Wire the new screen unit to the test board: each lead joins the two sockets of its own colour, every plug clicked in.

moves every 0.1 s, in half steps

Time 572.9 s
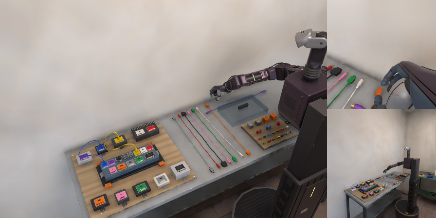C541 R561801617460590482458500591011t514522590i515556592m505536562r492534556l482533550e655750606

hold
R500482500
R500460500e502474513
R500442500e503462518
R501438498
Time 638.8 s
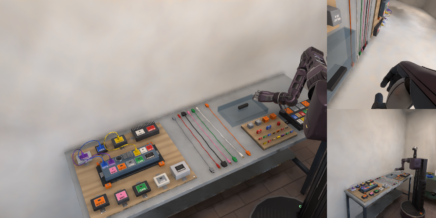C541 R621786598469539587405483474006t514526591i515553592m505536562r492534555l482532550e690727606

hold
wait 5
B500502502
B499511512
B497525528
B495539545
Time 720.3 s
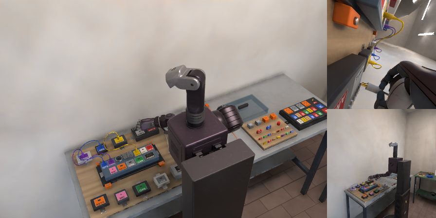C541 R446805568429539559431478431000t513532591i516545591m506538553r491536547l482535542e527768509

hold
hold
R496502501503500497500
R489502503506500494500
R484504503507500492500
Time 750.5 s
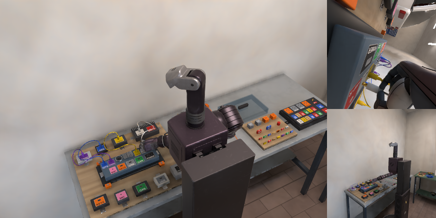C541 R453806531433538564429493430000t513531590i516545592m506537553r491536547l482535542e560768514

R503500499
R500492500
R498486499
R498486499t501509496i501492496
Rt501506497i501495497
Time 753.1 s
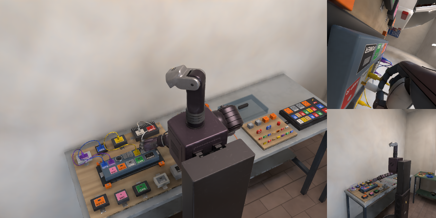C541 R453805531435540564429497430000t515531590i518545592m506537553r491536547l482535542e560766516

R502512501t501511494i500489493
Rt502512493i502488492
hold
R501506498
R500500500
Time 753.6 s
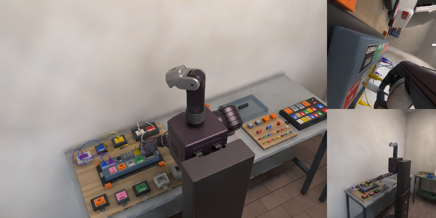C541 R453806531435540564429497430000t513531590i516545592m506537553r491536547l482535542e560766516

R500492500
R498486499
R499486497t503509495i502491495
R498492499t502506497i501495497
hold
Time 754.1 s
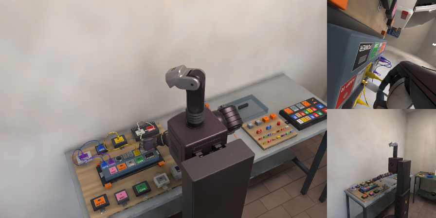C541 R453803531435541564429497430000t514531590i516544591m506537553r491536547l482535542e560765518

hold
hold
R493504502
R487506506499498502500
R489506507
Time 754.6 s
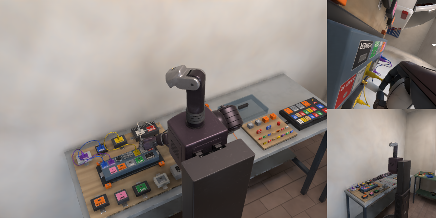C541 R452804532435541564429496430000t514531590i516545592m506537553r491536547l482535542e559765518

hold
hold
hold
R498506499497502501500
R497512501
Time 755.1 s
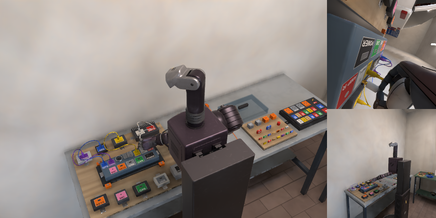C541 R451805532434541564429495430000t514531590i516545592m506537553r491536547l482535542e558765518

R501512498
R504510495
R506506494
R506506494
R504506495i501493497
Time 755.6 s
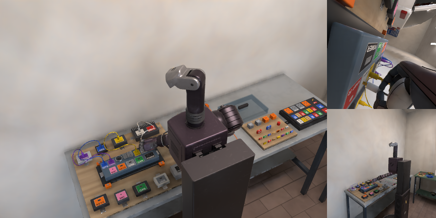C541 R452806531434541563429495430000t514531590i516545592m506537553r491536547l482535542e559766516

Rt502508496i502492496
Rt502509496i502491495
Rt502510495i501490494
Rt502511494i500488492
hold
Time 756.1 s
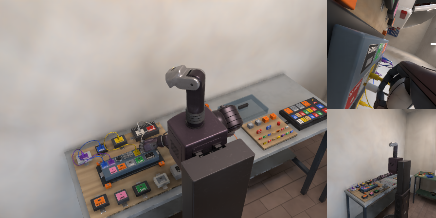C541 R452806531434541563429495430000t513531591i516545592m506537553r491536547l482535542e559767516

R501502498t502507496i501492495
Rt502506497i501494496
R500508500499500504500
R502516501495500509500
R504526501495500509500t502507496i502493496
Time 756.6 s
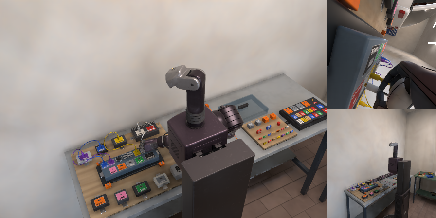C541 R452807531433539563429491430000t513531591i516545592m506537553r491536547l482535542e559768514

R502532501496500505500t502509496i502492495
R499528502t502510495i501490494
Rt502511494
Rt502513494i499489494
Rt502513493
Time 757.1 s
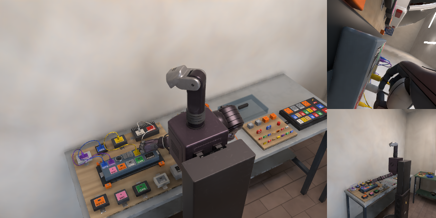C541 R452808531431538562430488430000t513531590i516545591m506537553r491536547l482535542e559769512

Ri501488493
R502520501t504512494
R500510500t503507496i501494496m500500502r500499502l501499502
R498500499t503500499i500502499m500499504r500499503l501498505
R498498499t502496500i499507500m500499508r500499505l501498505
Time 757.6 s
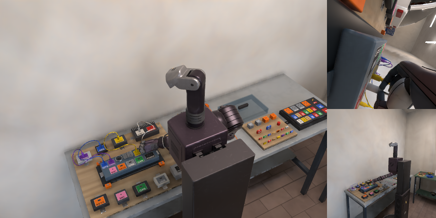C541 R452808531432539562429489430000t513531590i516547591m506537556r491535549l482534546e559769513

Rt502495501i499507501r500499504l500499505
Rt501495501i499506501
Rt501498500i500502500m500500502r500500502
Rl500500501
Rt500501500r500500502
hold
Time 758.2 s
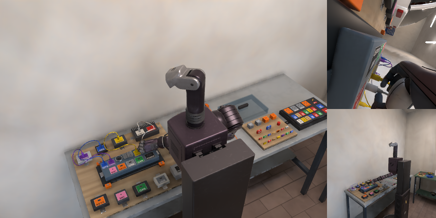C541 R452808531432539562429489430006t515526590i515553591m506536562r491535554l482533550e559769513

R509494490
R521486480r500499501
R528472473
R524462476
R516442484
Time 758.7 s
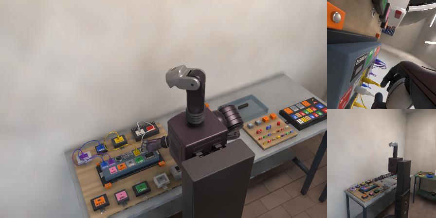C541 R457802526432539562429489430005t515527591i515553591m506536562r492533556l482533550e565768512

R506424494
R501420498
R501430498
R499454497
R498478499
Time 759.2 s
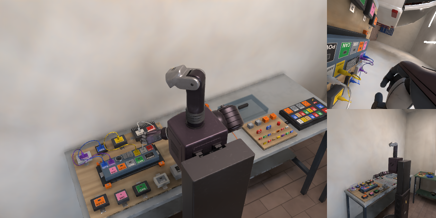C541 R458786526432539562429489430005t515527591i515553591m506536562r492533556l482533550e569761520

R498496499
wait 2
Ri500500501
Rt500496505i499505507
Rt499485512i497517513
Rt500472513i498529511
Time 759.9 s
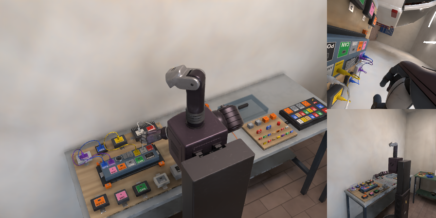C541 R458786526432539562429489430014t515522597i514560600m506536562r492533556l482533550e568760521

Rt500468507i499526505
Rt498478501i500518499
Rt498489498
hold
hold
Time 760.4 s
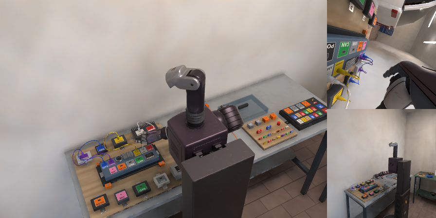C541 R458786526432539562429489430059t513490604i512588604m506536562r492533556l482533550e568760520

hold
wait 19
R498498499t500513502i500487502
R498494499t500517502i500483502
Rt500514501i500485501
R500500500t500509500i500490500
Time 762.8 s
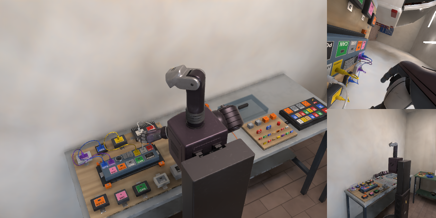C541 R457785526432539562429489430036t513505605i512572606m506536562r492533556l482533550e568760521

Rt500509500i500490500
Rt500511500i500489500
Ri500487500
Rt500509499i501493499
Rt500510499i501494499 B499496502
